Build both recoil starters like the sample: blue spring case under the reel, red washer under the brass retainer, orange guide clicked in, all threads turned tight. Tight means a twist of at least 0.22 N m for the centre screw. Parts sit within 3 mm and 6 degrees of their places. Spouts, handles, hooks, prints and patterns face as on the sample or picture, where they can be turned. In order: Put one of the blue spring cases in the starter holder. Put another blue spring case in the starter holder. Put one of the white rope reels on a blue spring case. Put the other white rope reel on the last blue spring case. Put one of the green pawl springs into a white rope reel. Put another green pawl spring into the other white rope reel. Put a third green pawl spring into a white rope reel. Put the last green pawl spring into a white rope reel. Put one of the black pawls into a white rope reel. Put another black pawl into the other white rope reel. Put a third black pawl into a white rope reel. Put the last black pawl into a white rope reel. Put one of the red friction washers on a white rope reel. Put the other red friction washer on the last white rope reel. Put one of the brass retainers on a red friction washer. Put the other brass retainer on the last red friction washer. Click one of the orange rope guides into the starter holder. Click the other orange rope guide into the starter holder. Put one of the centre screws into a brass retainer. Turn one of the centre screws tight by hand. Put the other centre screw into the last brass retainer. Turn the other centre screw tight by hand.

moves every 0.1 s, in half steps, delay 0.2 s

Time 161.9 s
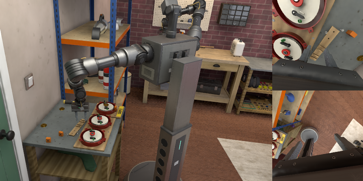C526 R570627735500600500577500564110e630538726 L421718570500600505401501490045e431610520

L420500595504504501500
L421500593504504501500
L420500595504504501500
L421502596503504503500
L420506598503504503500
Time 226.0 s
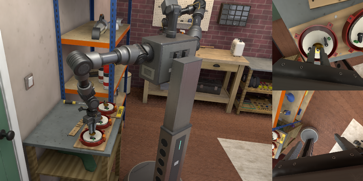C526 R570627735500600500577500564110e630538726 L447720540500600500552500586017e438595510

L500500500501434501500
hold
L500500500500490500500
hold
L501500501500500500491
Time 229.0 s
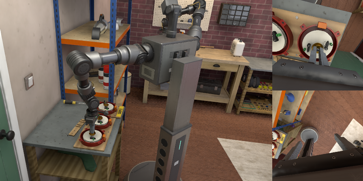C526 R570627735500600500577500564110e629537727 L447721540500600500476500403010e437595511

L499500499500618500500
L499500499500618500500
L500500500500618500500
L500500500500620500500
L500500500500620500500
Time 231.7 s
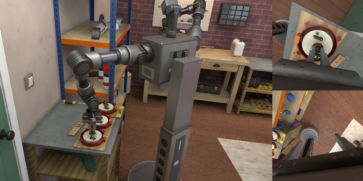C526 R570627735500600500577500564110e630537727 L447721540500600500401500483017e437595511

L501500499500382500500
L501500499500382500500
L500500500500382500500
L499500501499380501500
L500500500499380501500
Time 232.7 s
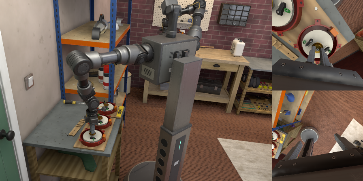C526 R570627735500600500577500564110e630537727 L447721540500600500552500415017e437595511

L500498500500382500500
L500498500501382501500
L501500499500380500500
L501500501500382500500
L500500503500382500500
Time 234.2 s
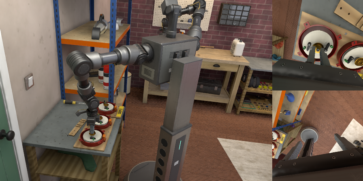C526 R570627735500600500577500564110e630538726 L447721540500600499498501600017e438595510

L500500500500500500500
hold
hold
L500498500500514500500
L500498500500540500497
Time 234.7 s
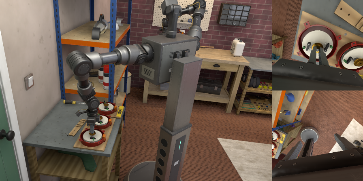C526 R570627735500600500577500564110e630538726 L447721540500600500497500600010e438595510

L500498500500570500500
L500500500500596500500
L501500499500610500500
L501500499500616500500
L501500499500618500500
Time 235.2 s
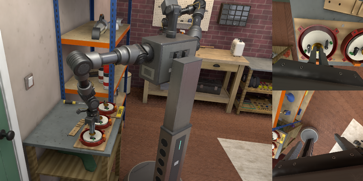C526 R570627735500600500577500564110e630538726 L447721540500600500535500593010e438595510

L501500499499620499500
L501500499499620501500
L501500499499618501500
L500500500500618500500e504502493
L499500499499618499500
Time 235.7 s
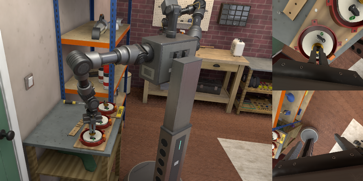C526 R570627735500600500577500564110e630538726 L447721540500600500597500524010e437595511

L499500499500618500500
L499500499499620501500
L499500499499618501500
L499500499499618501500
L499500499500616500500
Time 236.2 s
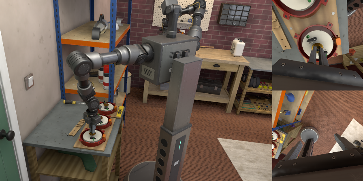C526 R570627735500600500577500564110e630538726 L447721540500600501574500433010e438595510

L499500499500618500500
L499500499500620500500
L499500499499618501500
L499500499499618501500
L499500499500618500500
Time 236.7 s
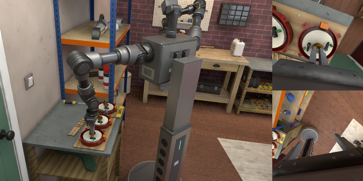C526 R570627735500600500577500564110e630538726 L447721540500600500486500401010e437595511

L500500500500618500500
L500500500500618500500
L500500500500618500500
L500500500500618500500
L500500500500618500500
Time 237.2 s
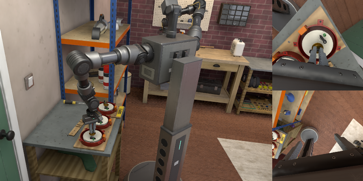C526 R570627735500600500577500564110e630538726 L447721540500600500410500456010e437595511

L500500500500620500500
L500500500500610500500
L500500500500592500500
L500500500500564500500
L500500500500534500500
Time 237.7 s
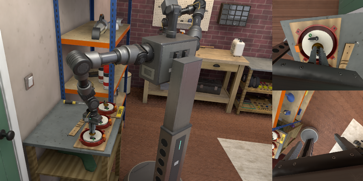C526 R570627735500600500577500564110e630538726 L447721540500600500413500549010e437595511

hold
hold
hold
L500500500500500500507
hold
hold
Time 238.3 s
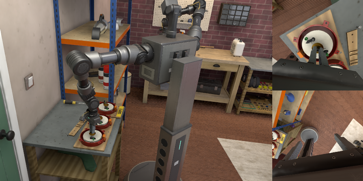C526 R570627735500600500577500564110e630538726 L447721540500600500430500572010e437595512

hold
L500498500500486500500
L500498500500460500500e506502492
L500500500500430500500
L500500500500404500500
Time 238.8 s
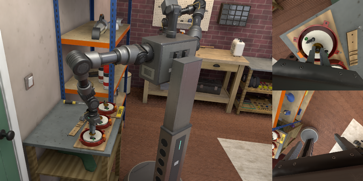C526 R570627735500600500577500564110e630538726 L447721540500600500429500570017e437595512

L501500499500388500500
L501500499500382500500
L500500500500382500500
L500500500500382500500
L500500500500382500500
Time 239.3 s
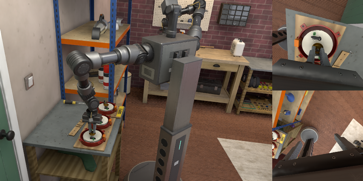C526 R570627735500600500577500564110e629537727 L447721540500600500400500502017e437595511

L500500500500382500500
L500500500500380500500
L500500500500380500500
L500500500500382500500
L500498500500382500500
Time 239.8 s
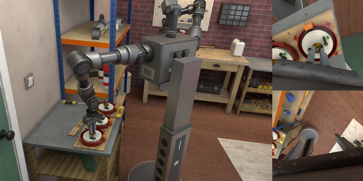C526 R570627735500600500577500564110e629537727 L447721540500600500442500419017e437595511

L500498500500382500500
L500500500500380500500
L500500500500382500500
L500500500500382500500
L500500500500382500500
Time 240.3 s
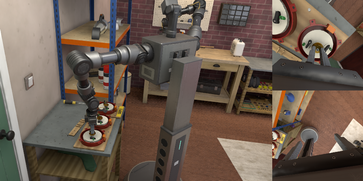C526 R570627735500600500577500564110e629537727 L447721540500600500535500406017e437595511

L501500501500384500500
L501500501500380500500e503506497
L500500500500382500500
L500500500500382500500
L500498500500382500500
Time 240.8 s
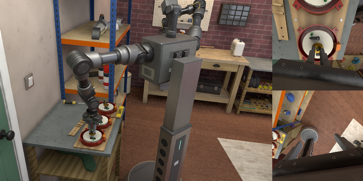C526 R570627735500600500577500564110e630538726 L447721540500600500597500477017e437595511

L501500501500382500500
L500500500500382500500
L500500500501382499500
L500500500500380500500
L501500499500390500500
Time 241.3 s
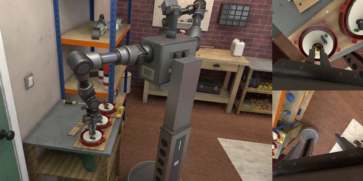C526 R570627735500600500577500564110e630538726 L447721540499600500574501567017e437596511

L503500500500408500500
L501500499500436500500
L500500500500466500500
hold
hold
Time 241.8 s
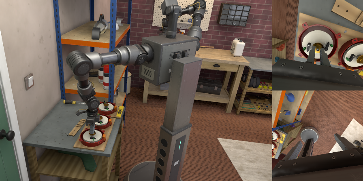C526 R570627735500600500577500564110e630538726 L447721540500600500502500600017e437595511

L500500500500502500491
hold
hold
hold
hold
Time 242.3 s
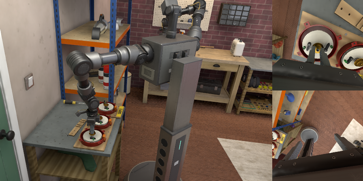C526 R570627735500600500577500564110e630538726 L447721540500600500497500600011e437596511

hold
L500498500500514500497
L500498500500538500500
L500498500500568500500
L500498500500594500500
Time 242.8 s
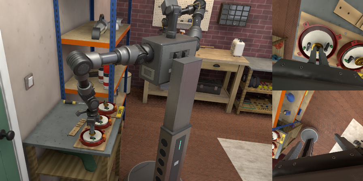C526 R570627735500600500577500564110e630538726 L447721540500600500503500600010e437596511

L500498500500612500500e504500493
L500498500500618500500
L500498500500620500500
L501498499500618500500
L501500499500620500500
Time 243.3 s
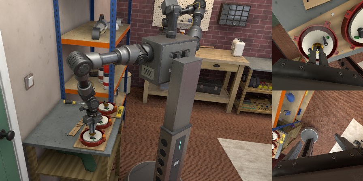C526 R570627735500600500577500564110e630538726 L447721540500600500575500566010e438596510

L501500499500618500500
L500500500500618500500
L500498500500618500500
L500498500500618500500
L499498499500618500500
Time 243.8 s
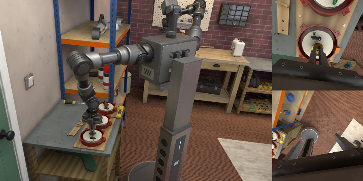C526 R570627735500600500577500564110e630538726 L447721540500600500597500475010e438595510

L499498499499620501500
L499500499499620501500
L499500499500618500500
L499498499500618500500
L499498499500620500500
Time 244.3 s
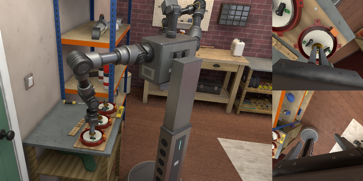C526 R570627735500600500577500564110e630538726 L447721540500600500534500406010e437596511

L499500499500620500500
L500498500500620500500
L500498500501618501500
L500498500501618501500e504500493
L500498500500620500500
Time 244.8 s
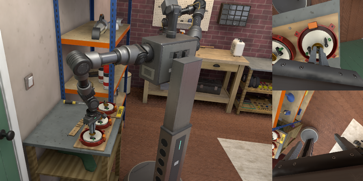C526 R570627735500600500577500564110e630538726 L447721540500600500441500419010e437595511

L500500500500620500500
L500500500500618500500
L500500500500620500500
L500498500500618500500
L500498500500608500500
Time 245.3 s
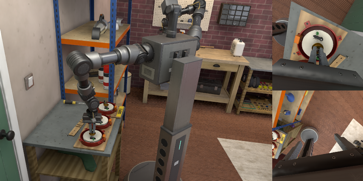C526 R570627735500600500577500564110e629537727 L447721540500600500400500504010e437596511

L500498500500592500500
L500498500500564500500
L500498500500534500500
hold
hold
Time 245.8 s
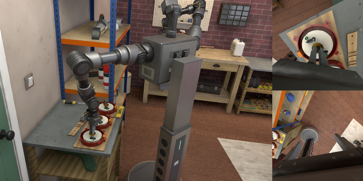C526 R570627735500600500577500564110e629537727 L447721540500600500429500570010e437595511

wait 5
L500496500500500500507
hold
hold
hold
L500500500500484500500
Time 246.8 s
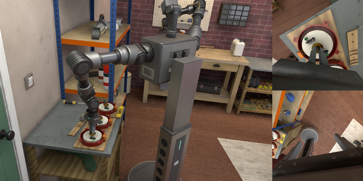C526 R570627735500600500577500564110e629537727 L447721540500600500431500572016e437595511

L500500500500460500500
L500500500500428500500
L501500499500402500500
L501500499500384500500
L501500501500378500500
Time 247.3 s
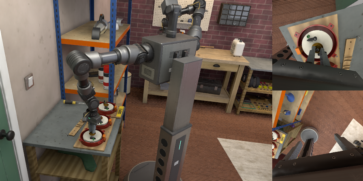C526 R570627735500600500577500564110e629537727 L447721540500600500412500547017e437595511

L501500501500374500500
L500500500500376500500
L500500500500378500500
L500500500500378500500
L500500500500376500500e506502492
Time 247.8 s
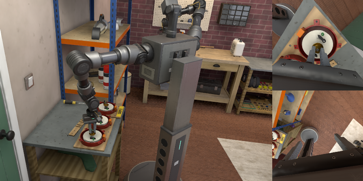C526 R570627735500600500577500564110e629537727 L447721540500600500413500451017e437595511

L500498500500376500500
L499498501500376500500
L501498499500378500500
L500500500500376500500
L500500500500376500500
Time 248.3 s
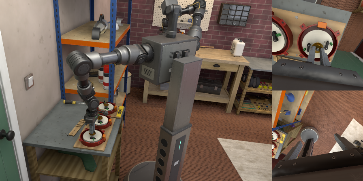C526 R570627735500600500577500564110e630538726 L447721540500600500495500400017e438595510

L500500500500376500500
L500500500500378500500
L500500500500376500500
L500500500500376500500
L500500500500376500500
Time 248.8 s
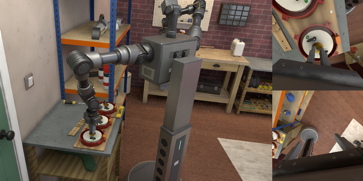C526 R570627735500600500577500564110e630538726 L447721540500600500582500443017e438595510

L500500500500376500500
L501500501500378500500
L501500501500376500500
L500500500500376500500
L500498500500376500500
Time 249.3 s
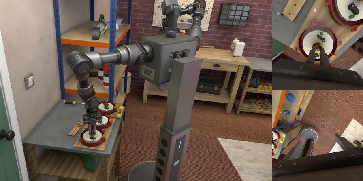C526 R570627735500600500577500564110e630538726 L447721540500600500592500540017e438595511

L500498500500376500500
L500498500500376500500
L501500499500386500500
L501500499500402500500e506502492
L500500500500432500500
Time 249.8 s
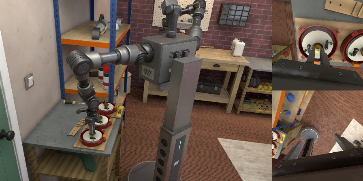C526 R570627735500600500577500564110e630538726 L447720540500600500515500599017e437595511

L499500501501466501500
hold
hold
L501500501500500500491
hold
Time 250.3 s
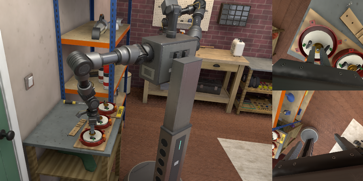C526 R570627735500600500577500564110e630538726 L447721540499600500476500597017e438595510

hold
hold
L500500500500516500500
L500500500500542500497
L500500500500572500500
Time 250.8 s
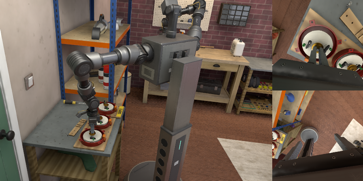C526 R570627735500600500577500564110e630538726 L447721540499600500476500597010e438596510

L500500500500598500500
L500500500499614499500
L500500500499622499500
L500500500500622500500
L500500500500624500500
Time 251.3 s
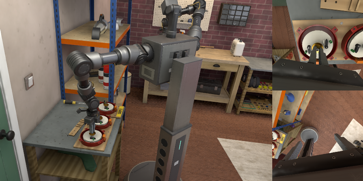C526 R570627735500600500577500564110e630538726 L447721540500600500544500590009e438595510

L500500500500624500500
L500500500499624501500
L500500500500624500500
L500500500500624500500
L499500499500624500500
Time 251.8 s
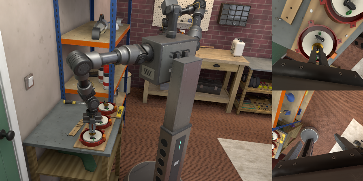C526 R570627735500600500577500564110e630538726 L447721540500600500599500510009e438595510

L499500499499622501500
L499500499499622501500
L499500499500624500500
L499500499500624500500
L499500499500622500500
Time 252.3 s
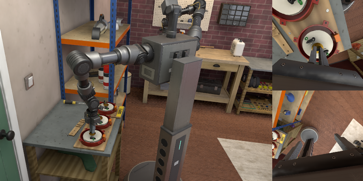C526 R570627735500600500577500564110e630538726 L447721540500600500561500421009e437595511

L499500499499624501500
L499500499500624500500e504502493
L499500499500624500500
L500500500500622500500
L500500500501622501500
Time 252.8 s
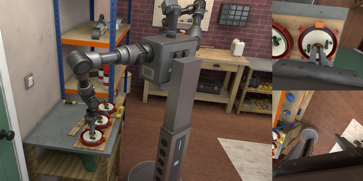C526 R570627735500600500577500564110e630538726 L447721540501600500465500406009e437595511

L500500500500622500500
L500500500500624500500
L500500500500622500500
L500500500500624500500
L500500500500624500500
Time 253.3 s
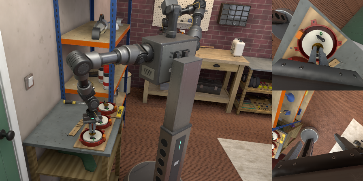C526 R570627735500600500577500564110e629538726 L447721540500600500402500480009e437595511

L500500500500614500500
L500500500500596500500
L500500500500568500500
L500500500500534500500
hold
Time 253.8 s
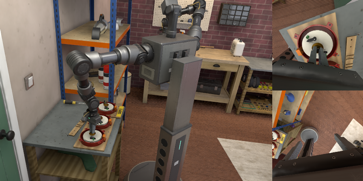C526 R570627735500600500577500564110e630538726 L447721540500600500424500565009e437595511

hold
hold
hold
hold
hold
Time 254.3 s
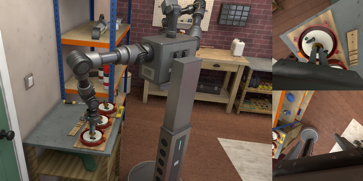C526 R570627735500600500577500564110e630538726 L447721540500600500430500572009e437595511

L500502500
hold
hold
L500502500500500500507
hold
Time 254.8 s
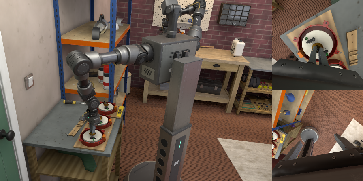C526 R570627735500600500577500564110e630537726 L447721540500600500430500571009e437595511

hold
hold
L500498500500484500500
L501498499500460500500
L500498500500428500500
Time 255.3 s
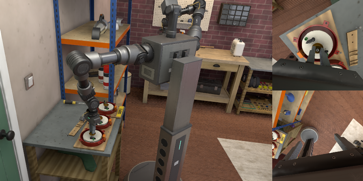C526 R570627735500600500577500564110e630538726 L447721540500600500430500571016e437596511

L500500500500402500500
L500500500500386500500
L500500500500378500500
L500500500500376500500
L500500500501376501500
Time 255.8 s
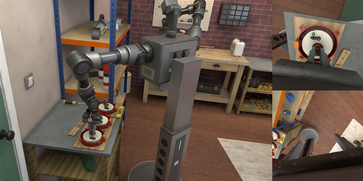C526 R570627735500600500577500564110e630538726 L447721540500600500400500510016e437595511

L501500499501376501500
L501500499500378500500e506502492
L500500500500378500500
L499500501500378500500
L501500499500376500500
